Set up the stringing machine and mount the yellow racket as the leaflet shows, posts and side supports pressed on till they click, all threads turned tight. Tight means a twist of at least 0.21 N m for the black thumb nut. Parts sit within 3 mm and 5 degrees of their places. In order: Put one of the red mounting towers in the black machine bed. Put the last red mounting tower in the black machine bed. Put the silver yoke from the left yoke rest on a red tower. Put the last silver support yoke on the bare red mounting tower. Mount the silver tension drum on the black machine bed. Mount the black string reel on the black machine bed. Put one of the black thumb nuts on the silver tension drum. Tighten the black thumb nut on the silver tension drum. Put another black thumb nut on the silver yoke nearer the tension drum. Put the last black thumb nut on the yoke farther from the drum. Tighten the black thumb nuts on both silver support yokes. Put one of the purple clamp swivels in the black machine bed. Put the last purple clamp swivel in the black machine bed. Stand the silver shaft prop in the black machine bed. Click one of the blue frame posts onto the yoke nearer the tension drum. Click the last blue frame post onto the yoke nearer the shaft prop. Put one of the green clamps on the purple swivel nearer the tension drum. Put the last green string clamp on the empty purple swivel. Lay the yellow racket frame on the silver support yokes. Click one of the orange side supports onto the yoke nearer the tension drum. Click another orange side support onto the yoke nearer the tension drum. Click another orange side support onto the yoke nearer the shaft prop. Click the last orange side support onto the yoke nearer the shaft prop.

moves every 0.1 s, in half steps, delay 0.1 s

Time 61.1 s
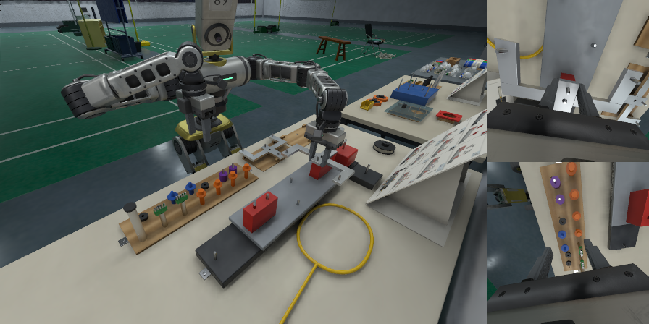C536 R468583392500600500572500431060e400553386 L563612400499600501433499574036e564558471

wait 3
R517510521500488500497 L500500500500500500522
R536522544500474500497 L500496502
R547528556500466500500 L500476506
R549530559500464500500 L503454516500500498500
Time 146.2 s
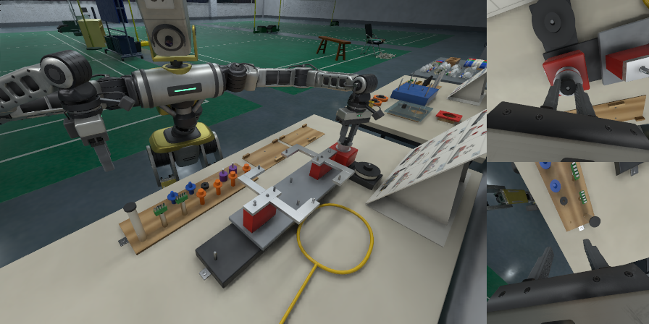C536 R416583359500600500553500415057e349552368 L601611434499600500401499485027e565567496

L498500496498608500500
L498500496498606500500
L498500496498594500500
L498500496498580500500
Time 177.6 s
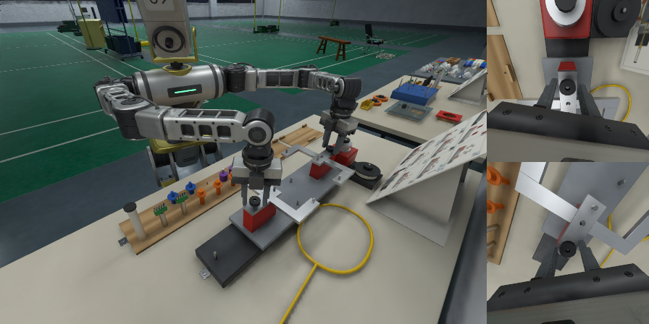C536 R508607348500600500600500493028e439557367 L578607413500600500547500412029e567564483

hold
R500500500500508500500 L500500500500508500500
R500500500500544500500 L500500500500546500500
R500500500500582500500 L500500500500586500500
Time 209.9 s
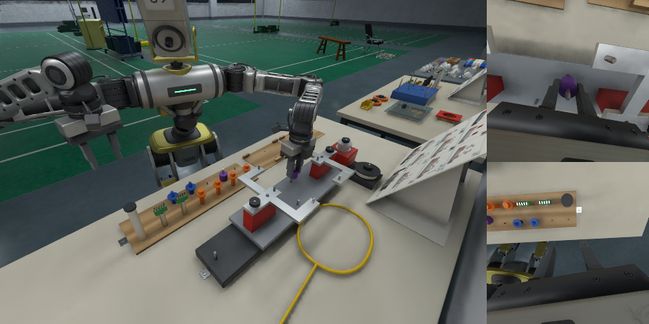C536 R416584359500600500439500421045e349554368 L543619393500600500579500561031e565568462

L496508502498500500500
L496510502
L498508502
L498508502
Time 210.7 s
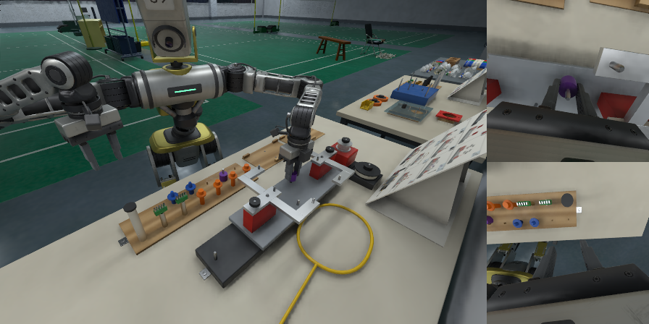C536 R416584359500600500439500421045e349554368 L542623394500600499579500561031e565570463

L500510500
L500512500
L500512500
L500510500
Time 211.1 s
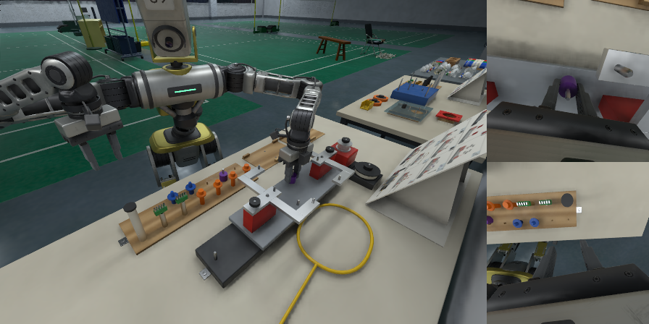C536 R416584359500600500439500421045e349554368 L542626394500600499579501561031e565571463

L500508500
L500506500
hold
hold
L500500500
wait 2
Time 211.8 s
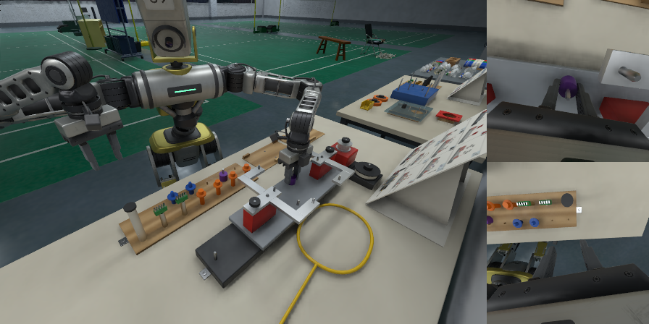C536 R416584359500600500439500421045e349554368 L542627394500600499579500561031e565571463

hold
L500500500500500500520
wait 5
L500492500
L500470500
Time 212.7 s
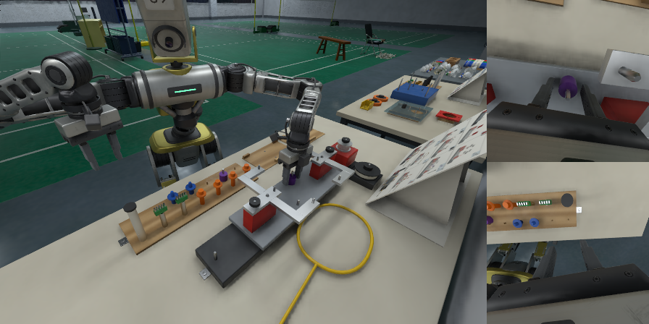C536 R416584359500600500439500421045e349554368 L542627394500600499579500561051e565571463

L500446500
L498432500500498500500
L488426503500496500500
L466426508500492500500
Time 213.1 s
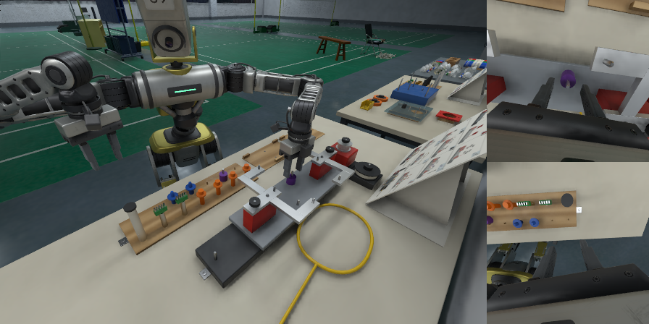C536 R416584359500600500439500421045e349554368 L542614394500600499579501562051e565566462

L443440515500490500500
L421472520502490500500
L407500523502490500500
L403514525500490500500
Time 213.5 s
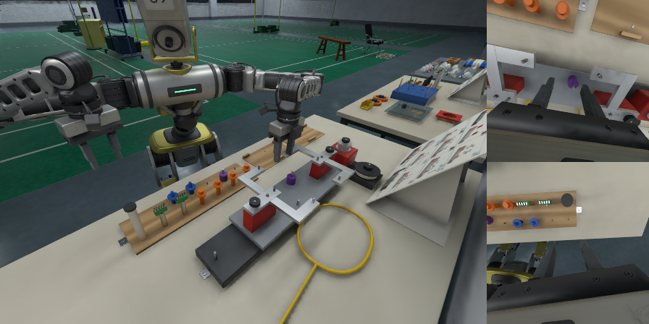C536 R416584359500600500439500421045e349554368 L530604397500600499575500567051e565563459

L403520525500490502500e490500464
L405522525500490502500
L405520525500490502500
L403520525502490502500
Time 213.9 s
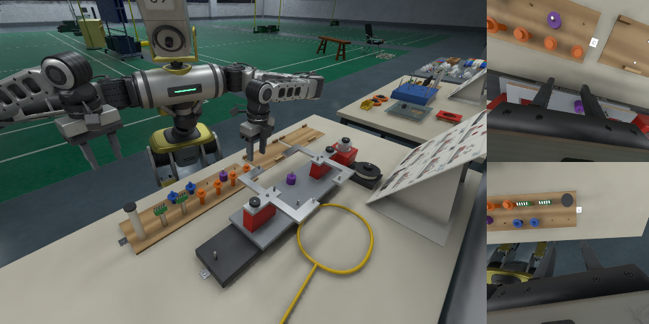C536 R416584359500600500439500421045e349554368 L506608403501600499569500573051e561564447

L405524525502490502500
L411532523500490500500
L427540518500490500500
L455548512500494502500
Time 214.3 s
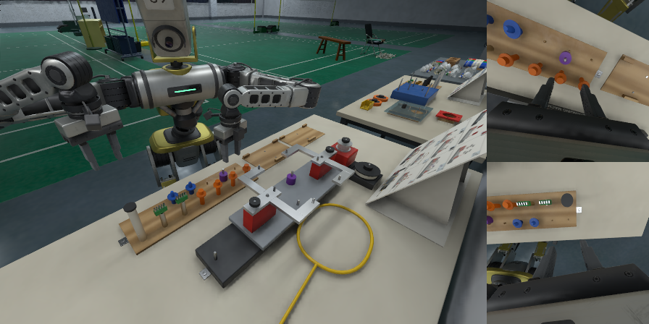C536 R416584359500600500439500421045e349554368 L488614408501600500564500577051e554566436

L480542505500496502500
L494522502
hold
hold
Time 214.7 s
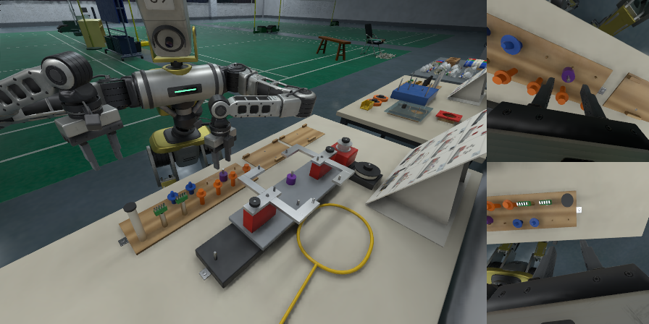C536 R416584359500600500439500421045e349554368 L482622410500600500561500579051e550571431

L504524500
L504546500
L504554500
L502554500
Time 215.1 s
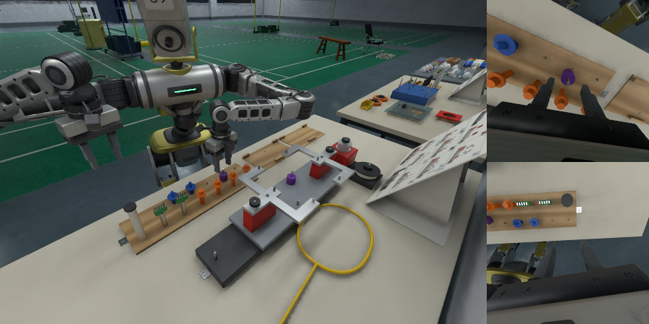C536 R416584359500600500439500421045e349554368 L482628410500600500561500579051e551576433

L500544500
L500532500
L500516500
L500504500
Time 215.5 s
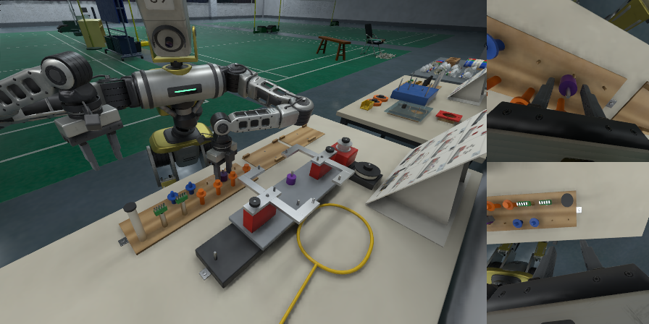C536 R416584359500600500439500421045e349554368 L482637410500600500561500579051e550580434

hold
hold
L500500500500500500460
L500500500500500500460
L500500500500500500467
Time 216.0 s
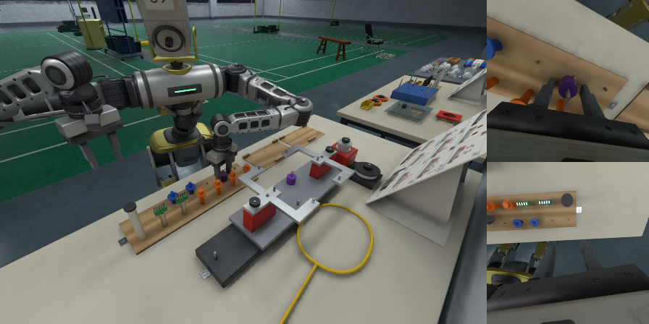C536 R416584359500600500439500421045e349554368 L482637410500600500561500579033e550580434

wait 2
L500498500
L500486500
L500466500
L500444500500502500500
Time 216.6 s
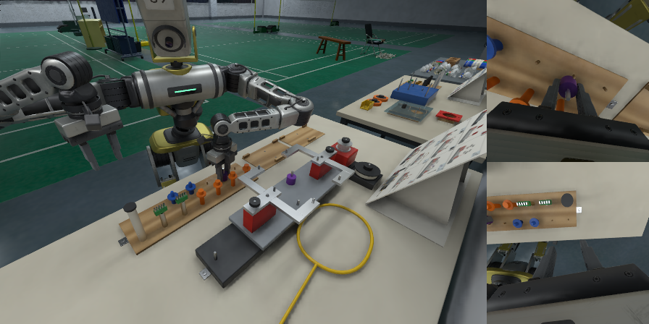C536 R416584359500600500439500421045e349554368 L482635410500600500561500579031e551578433

L500424500
L500408500500504500500
L500398500500506500500
L512400491
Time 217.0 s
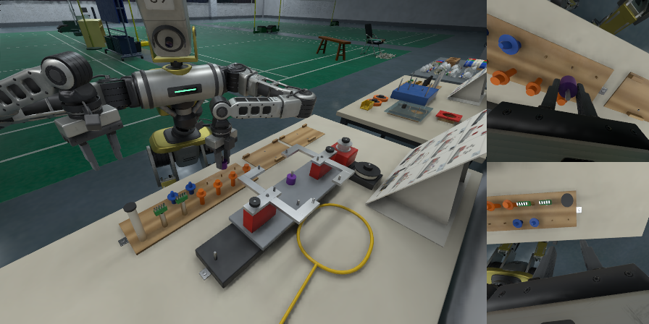C536 R416584359500600500439500421045e349554368 L482617410500600499563501578031e551567432

L531408478502504500500e509440514
L552430463502506500500e520444531
L573464450500506500500e526466543
L585490441500504500500e524494539
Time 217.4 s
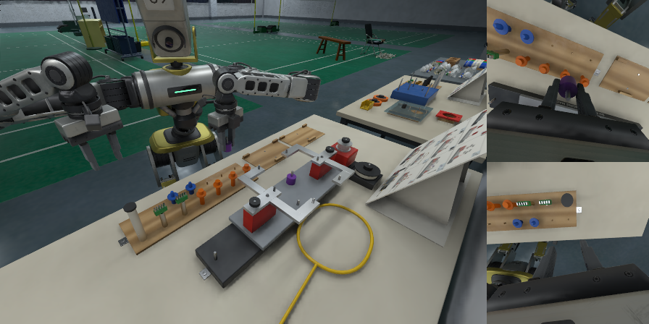C536 R416584359500600500439500421045e349554368 L489600405500600500565500576031e553558435

L589502437500504498500e520504531
L589508437498504498500
L589510437498504498500
L589510437500504498500
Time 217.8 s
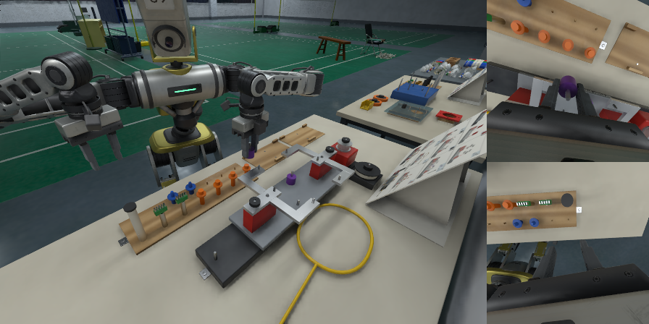C536 R416584359500600500439500421045e349554368 L508599392499600500568500573031e558558442

L589510437500506500500
L589512437
L589516437498504498500
L579532444498506498500
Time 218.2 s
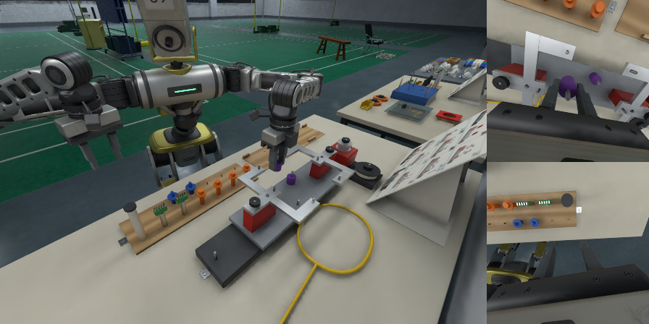C536 R416584359500600500439500421045e349554368 L528601378499600500570501571031e558560442

L566558452500506498500
L546572465
L523570483498502498500
L506552494498502498500
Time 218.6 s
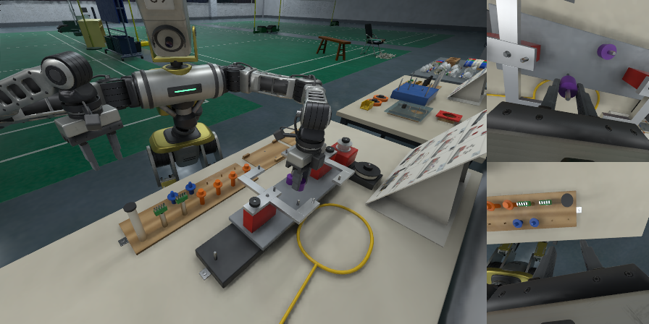C536 R416584359500600500439500421045e349554368 L543614367499600501573500568031e556565438

L502528498
hold
hold
L498500500
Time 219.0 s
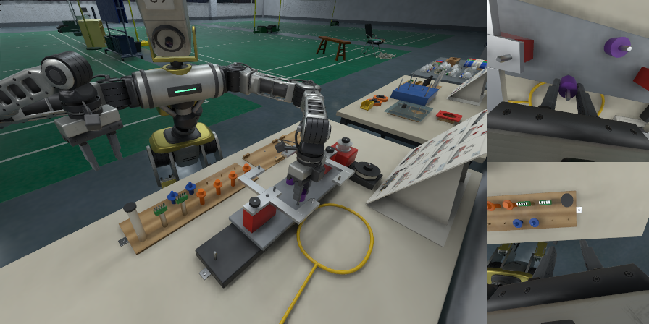C536 R416584359500600500439500421045e349554368 L543619367500600500574500568031e556567438

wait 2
L500502500
L500506500
L498508500
L498508502
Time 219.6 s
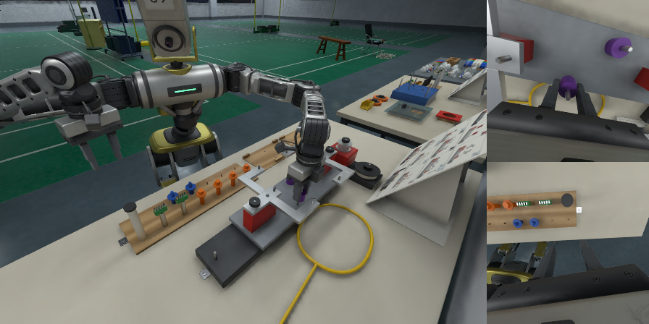C536 R416584359500600500439500421045e349554368 L543620367500600500574500568031e556568438

L498510502
L500510500
L500510500
L500512500
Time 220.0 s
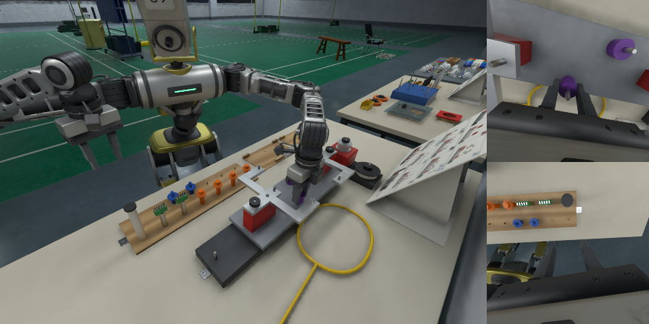C536 R416584359500600500439500421045e349554368 L543622367500600500573500568031e556568438

L500512500
L500510500
L500510500
L500510500
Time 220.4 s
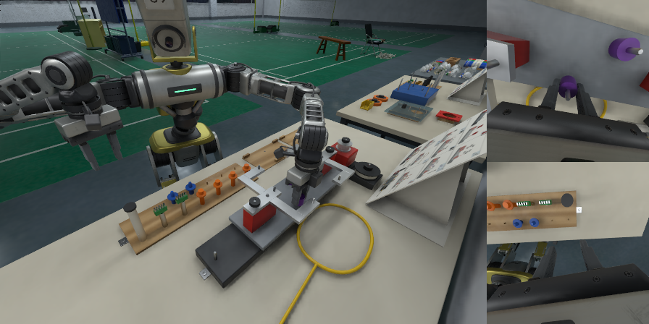C536 R416584359500600500439500421045e349554368 L543625367500600500574500568031e555570438

L500510500
L500510500
L500508500
hold
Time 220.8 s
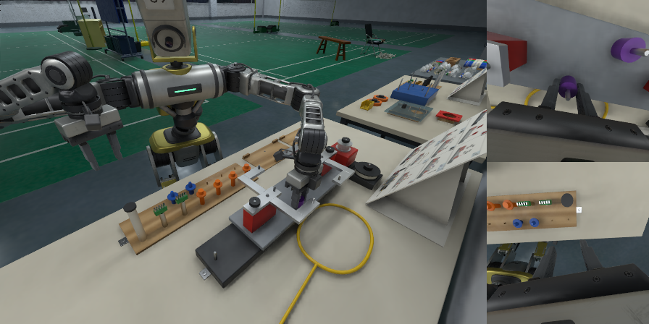C536 R416584359500600500439500421045e349554368 L543627367500600500574500568031e555570438

hold
R513512483500480500504 L500504500500500500519
R526526469500460500500 L500500500
R536534460500450500500 L500476498
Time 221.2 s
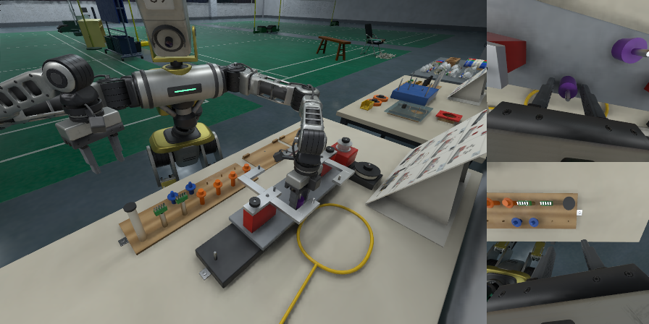C536 R419587356500600501451500413049e351555366 L543627367500600500574500568050e555571438

R538536458498446500500 L500450500
R536540458498444498500 L498438508500496500500
R534542460500446498500 L497436518500490500500
R526542471500458500500 L494438544500482500500
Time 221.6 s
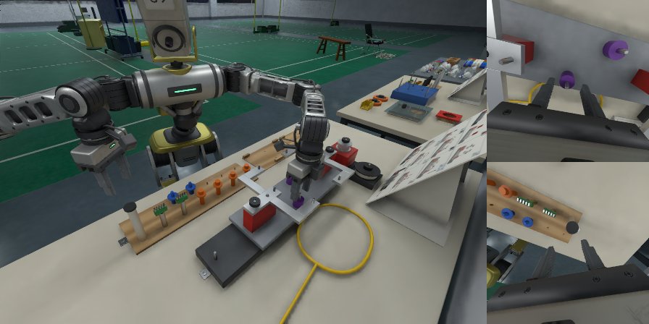C536 R427595346500600500491500400049e358558361 L543615369500600500571500570050e557565440

R517538481498472500500 L490444571500474500500
R508522492498484498500 L488448583500470500500
L486450585500468500500
L487454587502468502500e522478569
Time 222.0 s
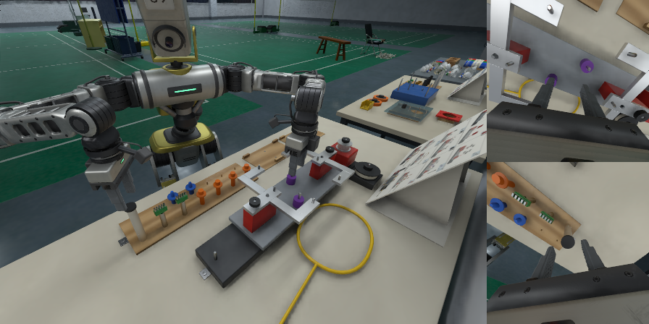C536 R429601344500600500505500400049e360560360 L541604384501600499557501582050e562562450

L489454587502470502500
L489454587502470502500
L487454587502468502500
L486454585502468500500
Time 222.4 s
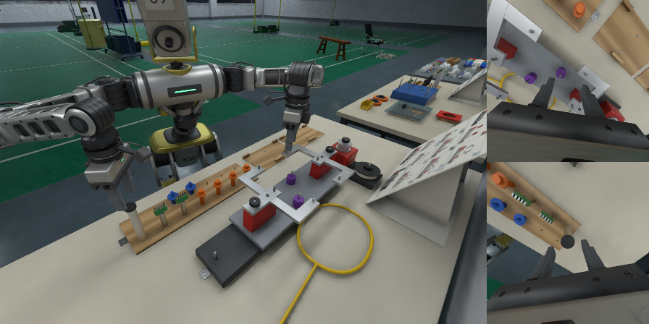C536 R429601344500600500505500400049e360561360 L538592405500600499533501594050e566557469

L488456581502470500500
L490464567502476502500
L493474550502482502500
L495486528
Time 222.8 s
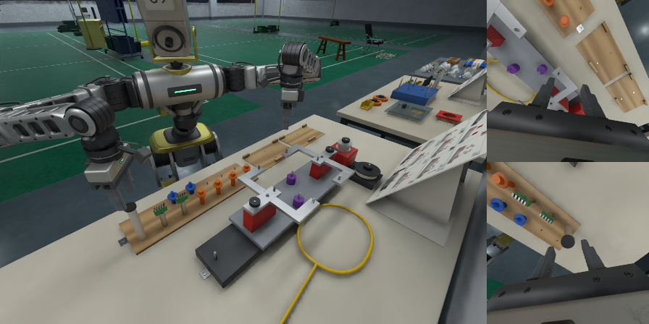C536 R429601344500600500505500400049e360561360 L536585419500600499516500599050e567556478

hold
L500500500500500500500
hold
R500504500
R500522500
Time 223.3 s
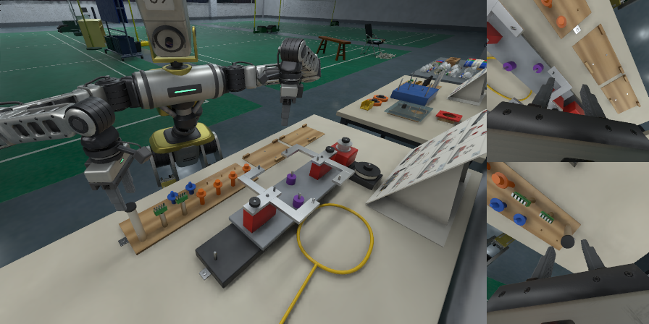C536 R429601344500600500505500400049e360561360 L535584421500600500514500599050e567556481

R500540500500500502500e500506500
R500540502
R500530502
R500518500
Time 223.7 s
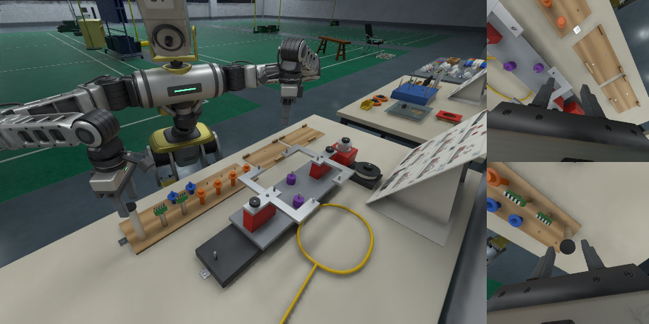C536 R429608344499600500505500400049e359563360 L535584421500600500514500599050e567555481

hold
hold
hold
R500498500500500500460
R500498500500500500460
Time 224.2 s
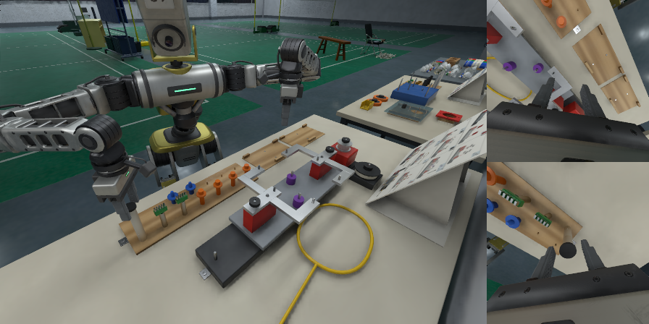C536 R429610344500600500505500400049e359563360 L535584421500600500514500599050e567555481

R500500500500500500464
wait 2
R500498500
R500486500
R502468500
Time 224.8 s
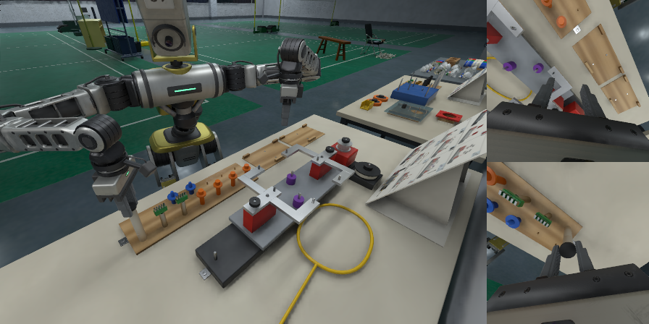C536 R429609344499600500505500400028e359562360 L535584421500600500514500599050e567555481

R518460495500498500500
R545464486500496500500
R569468476500494500500
R585474471500492500500
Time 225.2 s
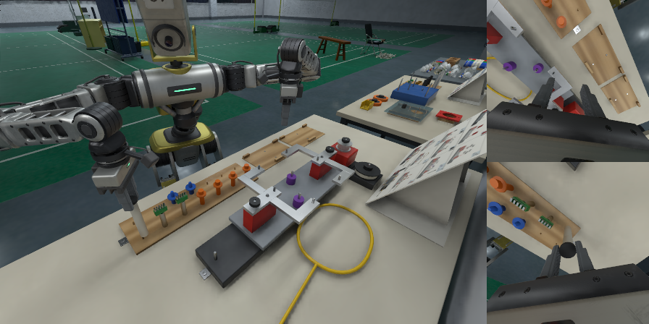C536 R436601342500600500507500400028e369559356 L535584421500600500514500599050e567555481

R592478469498492500500
R594480469498492500500
R594482469498492500500
R594482467498492498500
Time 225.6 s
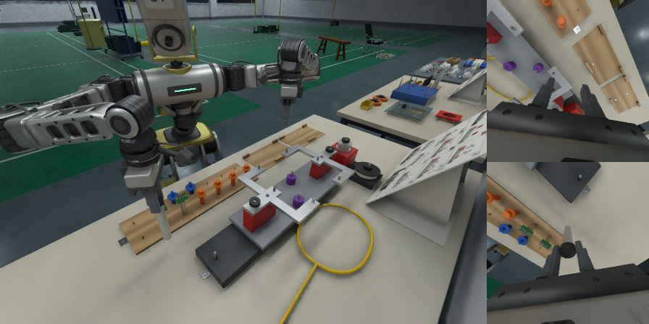C536 R456596335499600500513500401028e391556352 L535584421500600500514500599050e567555481

R594482467498492498500
R592484469498492500500
R581492474498492500500
R559506479498494498500
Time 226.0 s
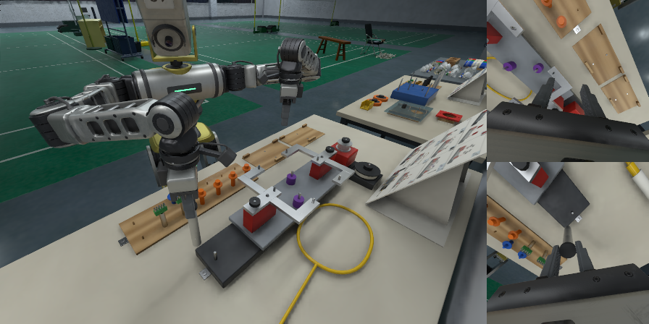C536 R474593329499600500519500402028e409553354 L535584421500600500514500599050e567555481

R535514486
R514512493
hold
hold
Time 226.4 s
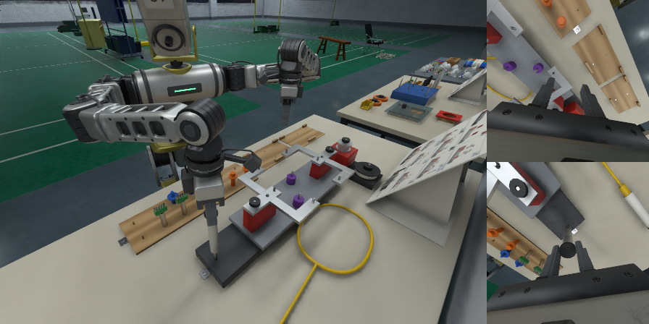C536 R483595326499600499521499402028e419553357 L535584421500600500514500599050e567555481

R500500498
hold
R500500500
R500502500
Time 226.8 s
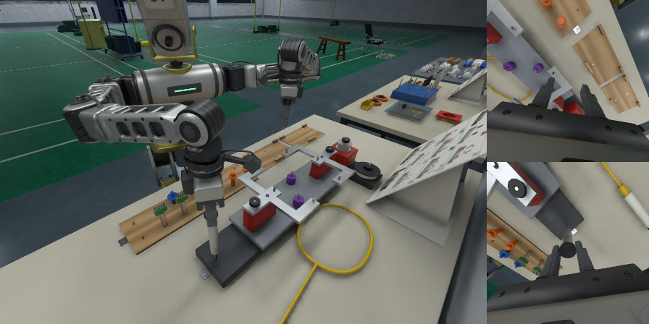C536 R483595326500600499521499402028e420553357 L535584421500600500514500599050e567555481

R500504500
R498506500500500502500
R498506500
R500508500
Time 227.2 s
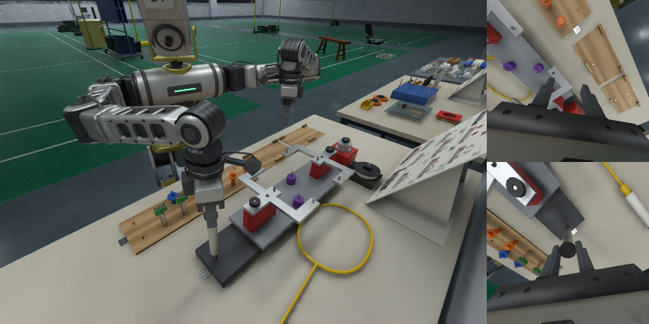C536 R483596326499600499521500402028e420554357 L535584421500600500514500599050e567555481

R500510500
R500510500
R500510500
R500512498
